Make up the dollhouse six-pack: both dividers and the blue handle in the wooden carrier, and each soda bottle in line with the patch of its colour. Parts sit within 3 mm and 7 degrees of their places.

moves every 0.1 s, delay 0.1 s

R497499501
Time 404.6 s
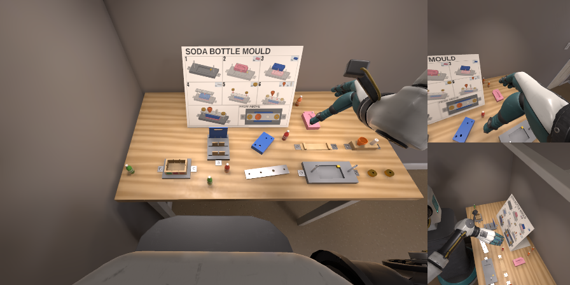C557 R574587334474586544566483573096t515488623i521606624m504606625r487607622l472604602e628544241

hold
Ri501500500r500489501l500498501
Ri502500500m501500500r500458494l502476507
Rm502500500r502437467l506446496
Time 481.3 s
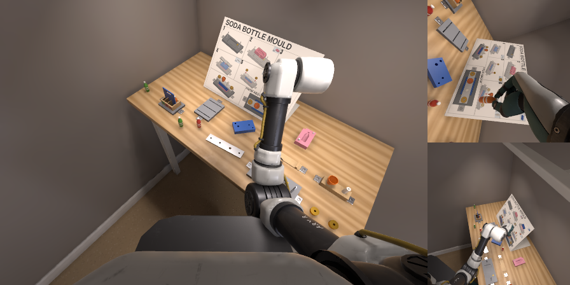C557 R558606371541585533449491585000t515536624i516555625m507544570r490541562l478540557e534618281

hold
hold
B499501504
R499499499500501500500 B497504515
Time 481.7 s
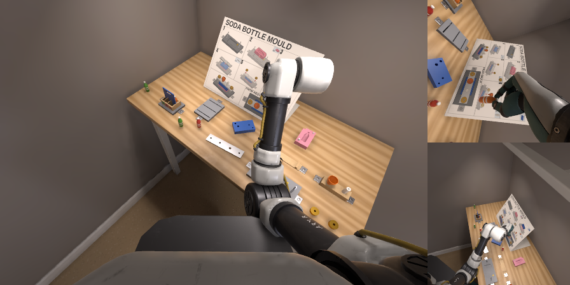C557 R558606371541585534449491585000t515536624i516555625m507544570r490541562l478540557e534618281

B494509529
B490513544
B488516555
B486519565
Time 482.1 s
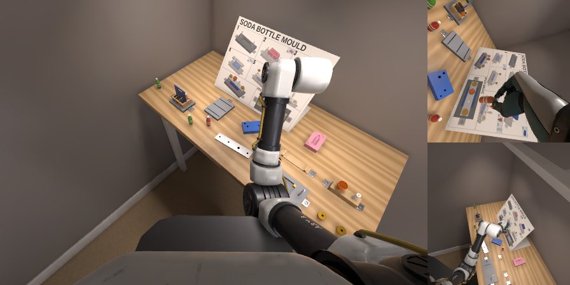C557 R557606371541585533449491586000t515536624i516555625m507544570r490541562l478540557e530618280

B484520570
B483521574
R501498498 B484520573
B484520570
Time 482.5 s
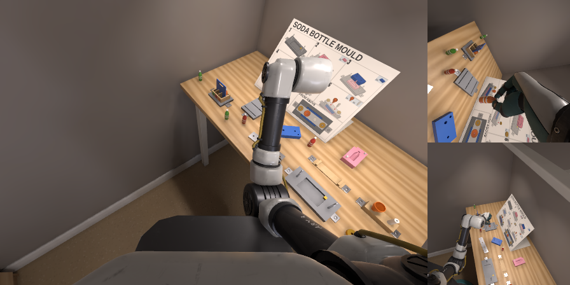C557 R558606371541585533449491586000t515536624i516555625m507544570r490541562l478540557e531618281

B486518562
B488515553
B491511541
B494508526
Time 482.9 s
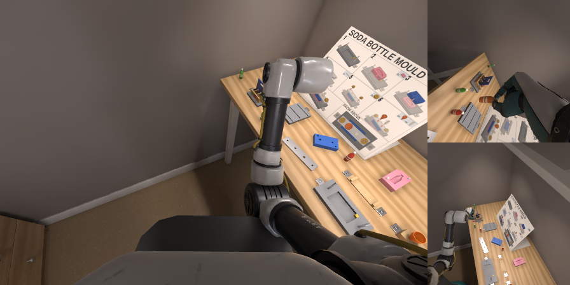C557 R558606371542585533449491586000t515536624i516555625m507544570r490541562l478540557e534618281

B498504511
hold
hold
hold
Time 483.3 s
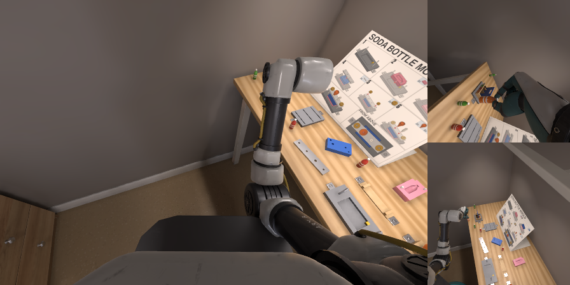C557 R558606371542585533449491586000t515536624i516555625m507544570r490541562l478540557e534618281

hold
hold
R500504509500502500500
R502512521501504500500
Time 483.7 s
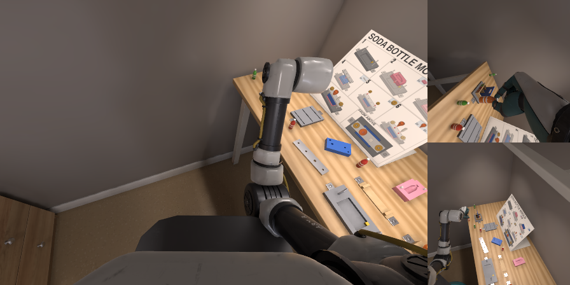C557 R558606371541585533449491586000t515536624i516555625m507544570r490541562l478540557e534618281

R505521535501506499500
R506525542502508499500
R506527546502509499500
R506527546502508499500
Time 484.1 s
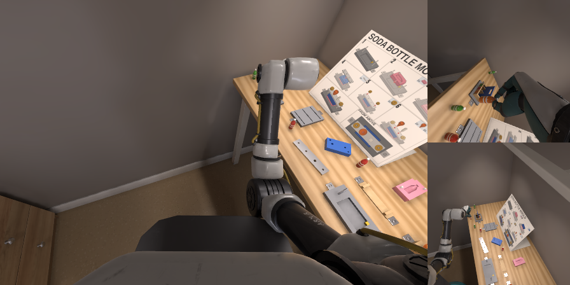C557 R560615385545584530457491590000t515536624i516555625m507544570r490541562l478540557e536615286

R506526539502507499500
R506523531502506500500
R505518518
R505511508
